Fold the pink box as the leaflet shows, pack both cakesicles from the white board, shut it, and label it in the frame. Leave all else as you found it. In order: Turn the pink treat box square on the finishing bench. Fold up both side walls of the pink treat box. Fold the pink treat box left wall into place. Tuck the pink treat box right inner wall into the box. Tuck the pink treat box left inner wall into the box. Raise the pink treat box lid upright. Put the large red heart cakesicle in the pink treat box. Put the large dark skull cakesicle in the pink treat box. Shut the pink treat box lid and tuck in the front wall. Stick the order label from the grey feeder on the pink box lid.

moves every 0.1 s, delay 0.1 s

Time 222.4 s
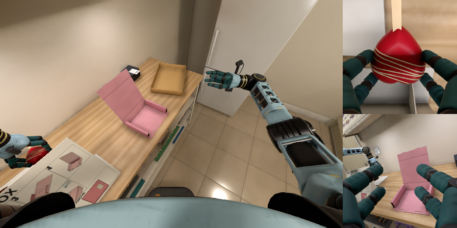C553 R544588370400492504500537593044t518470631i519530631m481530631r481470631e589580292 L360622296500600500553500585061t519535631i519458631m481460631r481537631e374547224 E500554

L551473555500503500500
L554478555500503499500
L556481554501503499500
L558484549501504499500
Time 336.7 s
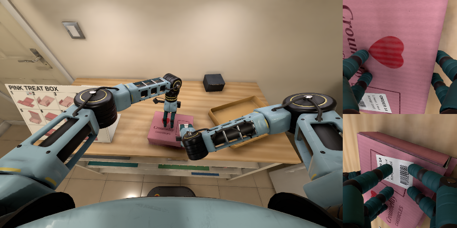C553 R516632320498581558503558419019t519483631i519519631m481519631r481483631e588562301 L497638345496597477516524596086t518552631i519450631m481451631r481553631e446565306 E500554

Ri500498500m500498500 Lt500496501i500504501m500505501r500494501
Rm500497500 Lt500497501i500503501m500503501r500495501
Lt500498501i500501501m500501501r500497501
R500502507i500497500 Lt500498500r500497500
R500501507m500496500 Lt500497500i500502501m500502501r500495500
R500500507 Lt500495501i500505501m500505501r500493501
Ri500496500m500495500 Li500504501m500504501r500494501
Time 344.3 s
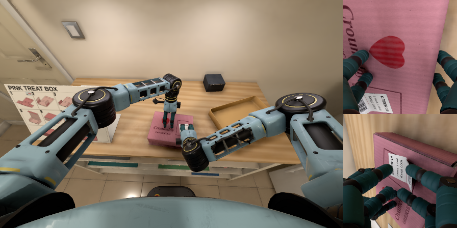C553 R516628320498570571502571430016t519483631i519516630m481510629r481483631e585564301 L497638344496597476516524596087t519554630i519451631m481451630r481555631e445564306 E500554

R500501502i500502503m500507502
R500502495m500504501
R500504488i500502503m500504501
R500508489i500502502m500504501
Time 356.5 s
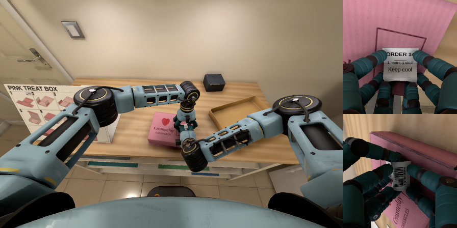C553 R516632320498570572502572430017t519484631i519517631m481517631r481483631e585565301 L516633329501599486600500506035t518525631i519474631m481473631r481530631e447563306 E500554

R500502500 Li500496501
Lt500507502
Lt500507501
Lt501507501i500497500m500498500
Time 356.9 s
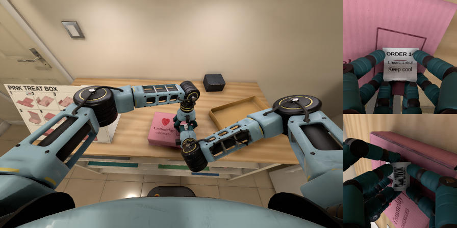C553 R516632320498569572502572431017t519484631i519517631m481516631r481484631e585565301 L516633330501599487600500507037t518526631i519472631m481472631r481528631e447563306 E500554

Lt501508501
hold
Rr500500501
Lm500501500
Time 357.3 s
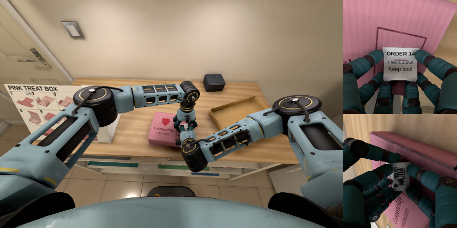C553 R516632320498569572502572431016t519484631i519516631m481516631r481484631e585566301 L516633330501599487600500507041t519528631i519470631m481471631r481528631e447563306 E500554

Lt500506500i500501500
R500501499i500504502
R500501497
R500500495
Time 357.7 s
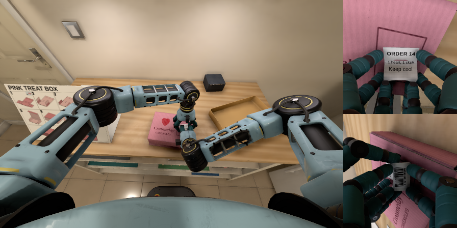C553 R516632320498569572502572431016t519484631i519516631m481516631r481484631e585566301 L516633329501599486600500507044t519530631i519470631m481471631r481528631e447563306 E500554

R500500492 Lt499503501i500502500
R500500491i500505501m500505501
Lt499502501
R500500496m500504501 Li500503500
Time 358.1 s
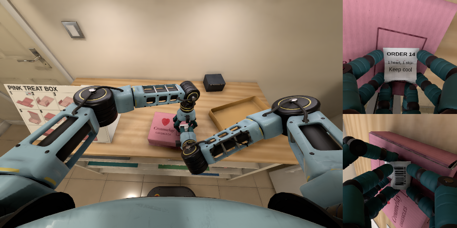C553 R516631318498569572502572431017t519484631i519517632m481517631r481483632e585566301 L516633329501599487600500507043t518530631i519471631m481472631r481528631e447563306 E500554

hold
Lt500502501
Rm500503501 Lt500501501
Ri500503500
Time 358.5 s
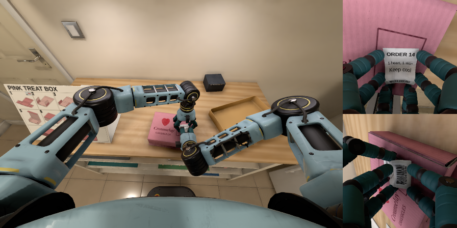C553 R516631318498569572502572431018t519484631i519518632m481518631r481483632e585566301 L516633329501599487600500507041t518529631i519472631m481472631r481528631e447563306 E500554

Lt500501500i500502500
Rm500502501
Lt500501500
Ri500502500
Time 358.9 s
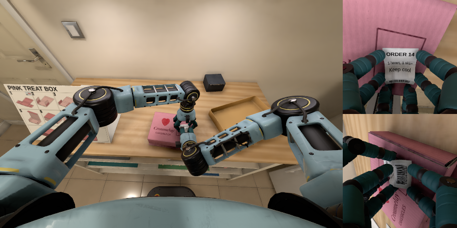C553 R516631318498569572502572431018t519484631i519518631m481518632r481483632e585566301 L516633329501599487600500507040t518529631i519473631m481472631r481528631e447563306 E500554

Lt500500501
Rm500502500 Li500501500
L500502499498500500500t500499500
Ri500501500m500502500 L499500500
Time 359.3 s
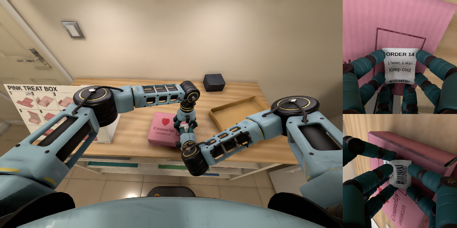C553 R516631317498569572502572431018t519484631i519518631m481517631r481483632e585566301 L516633329501599486600500506039t518529631i519473631m481472631r481528631e447563306 E500554

R500500499 L499499500497500500500
Ri500501501 L499499501497500500500i500500499
Rm500501500 L499498501497500500500t501499500i500499500
L499498501497500500500
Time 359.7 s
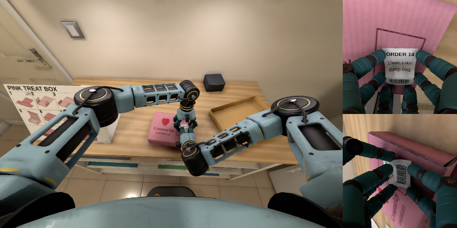C553 R516631317498570572502572431018t519484631i519518631m481517631r481483632e584566300 L516633330501599483600500506039t518528631i519474631m481472631r481528631e448563305 E500554

Ri500500501 L499498501497500500500
L499498501497500500500
Rm500499500 L500498502497500500500t499500500
L500499502497500500500
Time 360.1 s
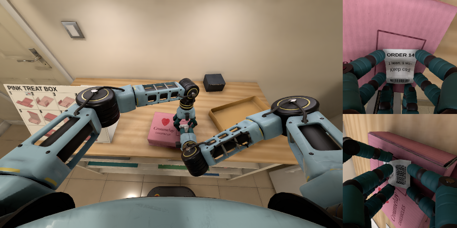C553 R516631317498570572502572431017t519484631i519517632m481518631r481483632e584566300 L516632330501598480600500506039t519528631i519473631m481472631r481528631e449563305 E500554

L500499501497500500500
Ri500501500 L499499501497500500500
L499499501
L499499501498500500500
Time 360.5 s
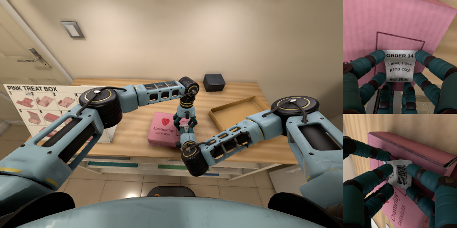C553 R516631317498570572502572431017t519484631i519517632m481517631r481483632e584566300 L516632331501597476600500506039t518528631i519473631m481472631r481528631e451564305 E500554

L499499500498500500500
hold
hold
hold
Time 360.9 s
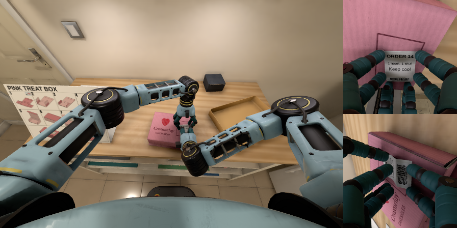C553 R516631317498570572502572431017t519484631i519517631m481517631r481483632e584566300 L516632331501596474600501506039t518528631i519473631m481472631r481528631e452564304 E500554

Ri500501499 Lt500503500i500496500m500497500r500503500
Lt500508500i500491500m500492500r500508500
Li500492500
Ri500500501
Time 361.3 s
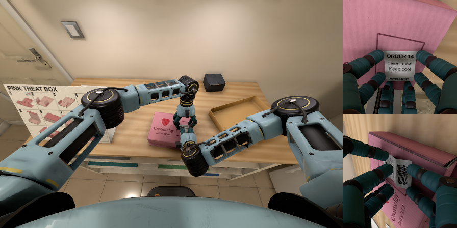C553 R516631317498569572502572431017t519484631i519517631m481517631r481483632e584566300 L516632331501596474600501506052t518534631i519466631m481466631r481534631e452564304 E500554

hold
hold
hold
hold
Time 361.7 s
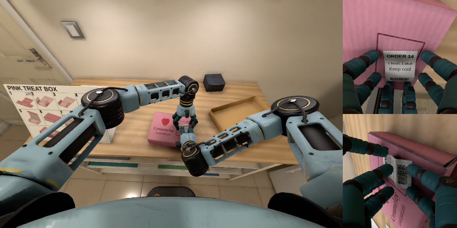C553 R516631317498569572502572431017t519484631i519517631m481517631r481483632e584566300 L516632331501597474600501506055t518535631i519464631m481464631r481536631e452564304 E500554

R499499500
R499497501501500500500i500500499
R499496501502500500500
R500495500 L500500498501500499500
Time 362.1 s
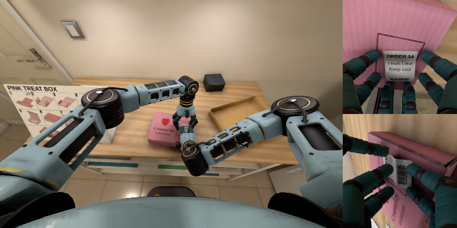C553 R516631318498569572502572431017t519484631i519517631m481517631r481483632e584566300 L516632331501597474600501506055t518535631i519464631m481464631r481536631e452564304 E500554

R500495500503500500500 L500500497
R499494500503500500500 L499500496502500500500
R499494501503500500500 L499500495502500500500
R499494501503500500500 L499500495503500500500
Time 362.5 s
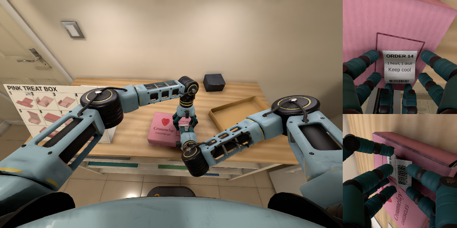C553 R516629318498567574502574433017t519484631i519517631m481517631r481483632e584566300 L516632331501597475600500506055t518536631i519464631m481464631r481536631e451564305 E500554

R499494501503500500500 L500501495
R499494501503500500500 L499501496502500500500
R499494501503500500500 L499501496502500500500
R499494502504500500500
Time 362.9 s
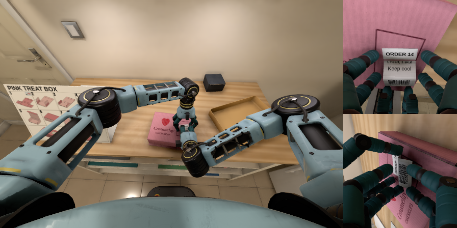C553 R516627319497565576502576435017t519484631i519517631m481517631r481483632e584565301 L516633330501598478600500506055t518536631i519464631m481464631r481536631e449564305 E500554

R499495501
R499496501503500500500
hold
hold
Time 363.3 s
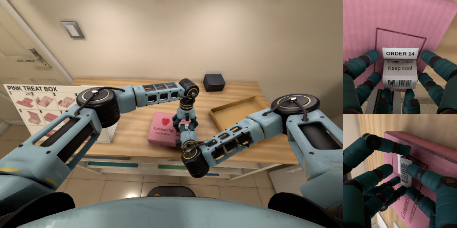C553 R516626320497562579502579438017t519484631i519517631m481517631r481483632e584565301 L516633329501598479600500506055t518536631i519464631m481464631r481536631e449564305 E500554

R500499499 Lt501501500
hold
hold
Lt500495500i500505500m500505500r500495500
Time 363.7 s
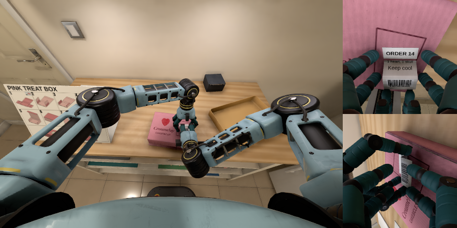C553 R516626320497561579502579439017t519484631i519517631m481517631r481483632e584565301 L516633329502598479600500506055t519536631i519464631m481464631r481536631e449564305 E500554

hold
Li500505500m500505500r500495500
Lt500495500i500505500m500505500r500495500
L500500498501500501500t500497499m500504499r500496499
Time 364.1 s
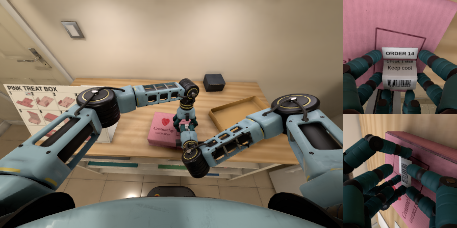C553 R516626320497561579502579439017t519484631i519517631m481517631r481483632e584565301 L516633329502598479600500506046t519531631i519469631m481469631r481531631e449564305 E500554

Lt500495499i500507499m500508499r500492499
hold
Lt500496500i500507499m500507499r500494499
L500499499t500500501i500498501m500501500r500502501
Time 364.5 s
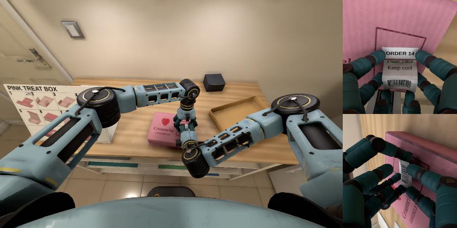C553 R516626320497561579502579439016t519484631i519516630m481517631r481483632e584565301 L516633329501598480600501506035t519527630i519476630m481473631r481524630e449563305 E500554

Lm500499500r500504501
Lm500500501r500505501
Li500498500m500501500r500502500
Lt499502501
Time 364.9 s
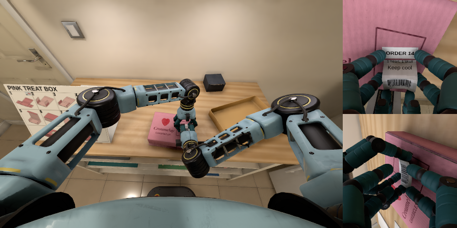C553 R516626320497561579502579439016t519484631i519516630m481517631r481483632e584565301 L516633329501598480600501506038t519527631i519473631m481471632r481527631e449563305 E500554

Lt499502500m500502499
hold
Rm500501500 Lm500503499
hold
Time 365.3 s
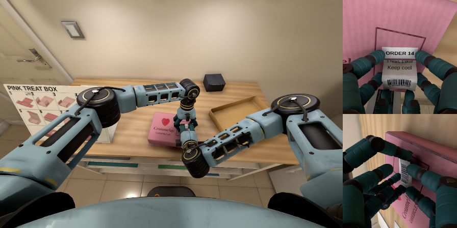C553 R516626320497561579502579439016t519484631i519516630m481517631r481483632e584565301 L516633329501598480600501506039t518528631i519472631m481471631r481528631e449563305 E500554

hold
R500499496499500500500 Lm500503500
R501499493498500500500t500498501i500501501m500502501r500499500 Lt501500500
R502501492497500500500t500498501
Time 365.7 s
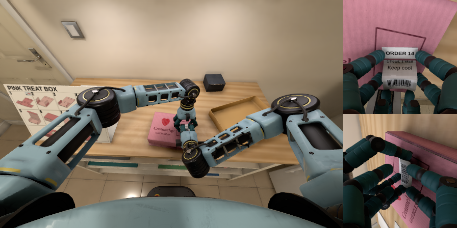C553 R516625319497562579502579438017t519484631i519516630m481517631r481483632e584565301 L516633329501598480600501506040t518528631i519472631m481472631r481528631e449563305 E500554

R503503493497500500500t500498500i500502501m500503501r500498500
R502506496496500500500i500501500m500502500
R501507499496500500500m500500499 Lm500500499
R500505500496500500500 L499499499501500499500t500499500m500499500
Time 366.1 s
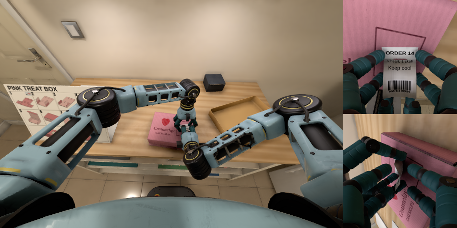C553 R517627317497565576502576435020t519481631i519518631m481519632r481482632e585565300 L516633329501598480600501506039t519528631i519472631m481474631r481528631e449563305 E500554

hold
hold
L499499499500500500500
hold
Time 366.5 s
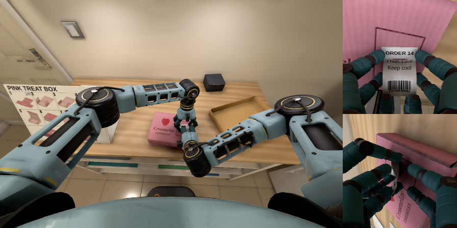C553 R517628318497567574502574433021t519481631i519518631m481518631r481482632e586565300 L516633329502598480600500506039t519527631i519472631m481473631r481528631e448563305 E500554

R500500499 L499500499
R499500501
R499500505
R498500508
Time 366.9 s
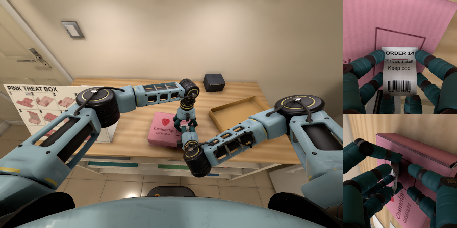C553 R517628318497567574502574433021t519481631i519518631m481518631r481482632e586565300 L516633329501598480600500506039t519527631i519472631m481473631r481528631e449563305 E500554

R498500510
R498500508 Lt500509500i500492500m500491500r500508500
R499500505
Li500493500
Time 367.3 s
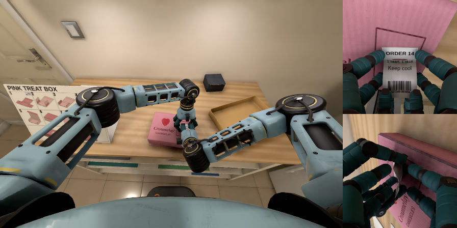C553 R516628321497567574502574433021t519481631i519518631m481518631r481481632e586564300 L516633329501598480600500506046t519532631i519469631m481469631r481531631e449563305 E500554

hold
hold
hold
R499500499t500502499i500496499m500498499r500505498 L499499499
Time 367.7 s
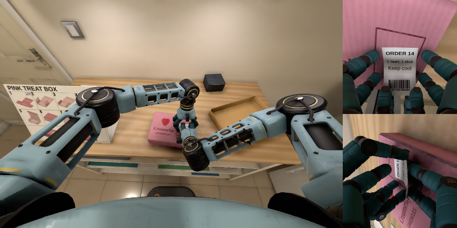C553 R516628322497567574502574433021t519481631i519518631m481518631r481481632e586564300 L516633329501598480600500506055t519536631i519465631m481464631r481535631e448563305 E500554

R499501498t500507498i500489496m500490497r500512496 L499499500499500500500
R499502497t500505500i500496500m500496501r500504500
R500503497i500499501r500501501 L499498501498500500500
R500503496t500502501i500499502m500499502r500501502
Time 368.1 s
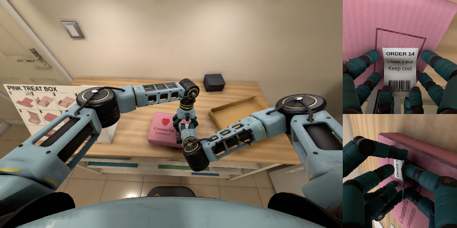C553 R516629321497567574502574433009t519487630i519512630m481513630r481488630e586565300 L516633329501598479600500506055t519536631i519465631m481464631r481535631e449563305 E500554

Rt500502499i500497499m500496499r500504499 L499498501
R499502496t500509496i500486494m500485494r500515494 L499499500499500500500
R499502496t500504500i500496500m500495500r500505500 L499499500
R499502497t500501502i500499502
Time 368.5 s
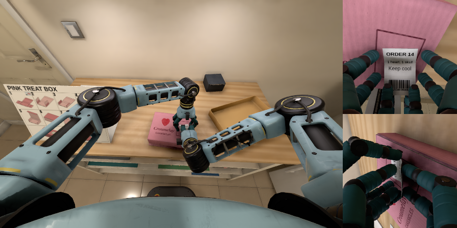C553 R517630320497567574502574433000t519492629i519506628m481507629r481494629e586565300 L516632330501597478600500506055t519536631i519465631m481464631r481535631e450563305 E500554

Rt500501500i500496499m500494498r500506498
Rt500511493i500481489m500480488r500520488
Rt500519487i500470478m500469477r500530477
Rt500519488m500469477r500531477
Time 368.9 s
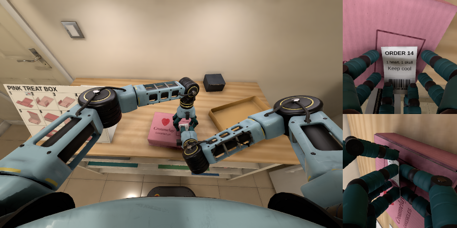C553 R516630320497567574502574433000t519493629i519504629m481506630r481495630e586566300 L516632330501597477600500506055t519536631i519465631m481464631r481535631e450563305 E500554

Rt500518489r500530477
hold
Rt499517490
hold
hold
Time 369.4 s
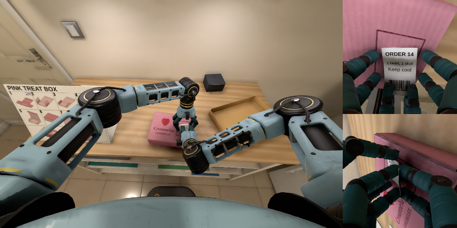C553 R516630320497567574502574433000t519494628i519504628m481506629r481496629e586566300 L516632330501597477600500506055t519536631i519465631m481464631r481535631e450563305 E500554

L499498505504500500500t500495500i500505500m500505500r500495500
L499496512507500500500
L499495517510500500500t500495500m500505500
L499495518510500500500t500495499i500509499m500509499r500491499
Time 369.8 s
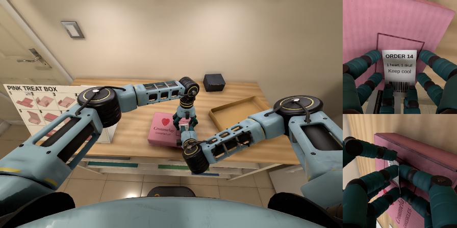C553 R516630320497567574502574433000t518494628i519504628m481506629r481496629e586566300 L516632333501598482600500506048t519532631i519468631m481468631r481532631e450562305 E500554

L498498518510500501500t500496500i500505500m500504500r500495500
L498500518509500501500t500495500i500505500m500505500r500495500
L498503517509500500500t500496500i500504500m500504500r500496500
L498504516509500500500t500496500m500504500
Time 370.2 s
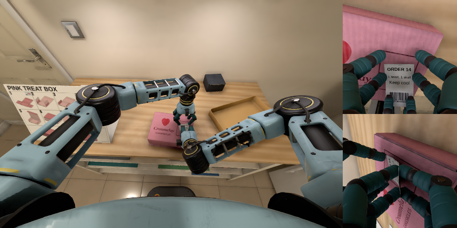C553 R516630320497567574502574433000t518494628i519504628m481506629r481496629e586566300 L515631340500600493600500506036t519526631i519474631m481474631r481526631e450561305 E500554

L499504511507500500500t500492498i500514497m500513497r500486497
L499504506505500500500t500498500i500501500m500502500r500499500
R499498500 L500504502503500500500t500493498i500511497m500511497r500489497
R499495501499500500500 L499505500t500502501i500495501m500496501r500505501
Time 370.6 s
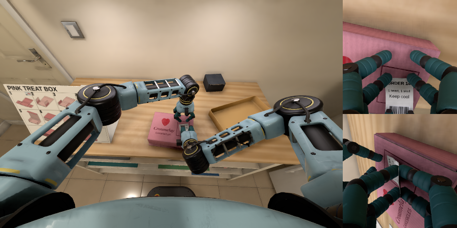C553 R516630320497567574502574433000t518494628i519504628m481506629r481496629e586565300 L515633344500600501600500506022t519520630i519482630m481482630r481518630e451561305 E500554

R499493503498500500500
R500493503497500500500 L499502499501500500500
R500494503497500500500 L499500499
R500494503 Lm500497501r500503501
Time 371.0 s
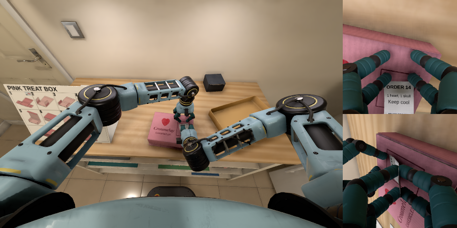C553 R516628321497569572502572431000t518494628i519504628m481506629r481496629e587564300 L515634344500600501600500506028t519522631i519478631m481480630r481520630e451561305 E500554

R499495503498500499500 Lr500504501
R499494503498500500500 Lm500497501
R499495502498500500500t500516491i500474481m500469477 Lm500497501r500504501
R499495502498500500500
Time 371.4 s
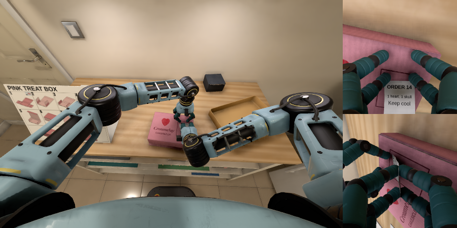C553 R516627322497571570502571429000t518494628i519504628m481506629r481496629e588562300 L515634344500600502600500506029t519522631i519478631m481479631r481521630e451561305 E500554

Lm500496501r500504501
hold
hold
Lm500496501r500504501
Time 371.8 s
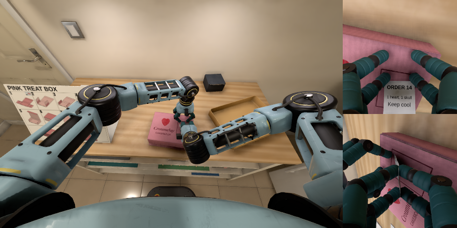C553 R516626323497572569502569428000t519494628i519504628m481506629r481496629e588561300 L515634344500600502600500506029t519522631i519478631m481478631r481522631e451561305 E500554

hold
R500499499
R499498500500501500500 L499498500m500497501r500503501
R497497500499503500500 L499493501
R496496501498505500500 L500489503500502500500t500498500i500503500m500503500r500497500
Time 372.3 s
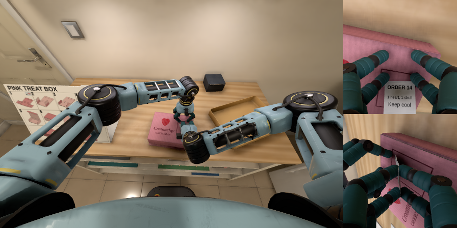C553 R516625323498572569501569428000t519494628i519504628m481506629r481496629e587561300 L515633344500600502600500506029t519522631i519478631m481475632r481525632e451561305 E500554

R495495501497506500500 L501489504501506500500t500493498i500510497m500513496r500487496
R495495501497506500500i499474481m499469476r499530476 L501491505501509500500t500488496i500518494m500521493r500479493
R495497502496506500500 L502492505501511500500t500501501i500499501m500499500r500500501
R496498504496506500500 L502492506501511500500m500493502r500507502
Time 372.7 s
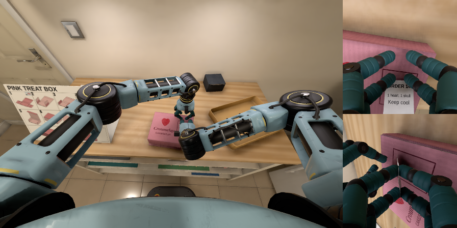C553 R515624324503575566496566425000t519494628i519504628m481506629r481496629e585562301 L516630346500600502600500498009t519514629i519489628m481489628r481511628e452559305 E500554

R496499504496507500500 L503493506501511500500r500510503
R496499504497507500500 L502494505501509500500t500501500i500496501m500496501r500504501
R496499504497507500500 Lm500499501
R496500503497505500500
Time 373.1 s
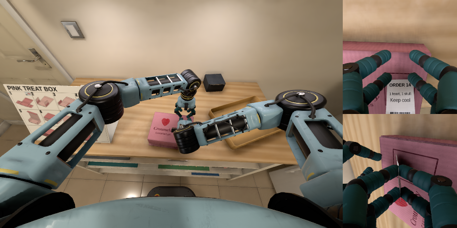C553 R514624326509578562489563423000t519494628i519504628m481506629r481496629e582562302 L517628348500600503599500487023t519519631i519480631m481480631r481520631e453558305 E500554

R498503501
R499507498 L499500498t500499500i500503499m500503499r500497499
R499509495 L499500496501500499500t500492497i500514495m500514495r500486495
R498510494 L499501495502500499500t500497499i500506498m500506498r500494498
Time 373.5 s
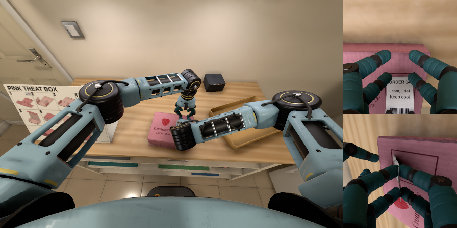C553 R513626326510579561488562422000t519494628i519504628m481506629r481496629e581564302 L517628348500600503599500486017t519517630i519484630m481484630r481516630e453558305 E500554

R498509494 L498500495t500490497i500515494m500516494r500485494
R499508495 L498500495502500500500t500501501i500499501m500500501r500500501
R499507496 L498500495502500500500t500495499i500508498m500508498r500492498
R499507497 L499501495503500500500t500506503i500490504m500490504r500509504
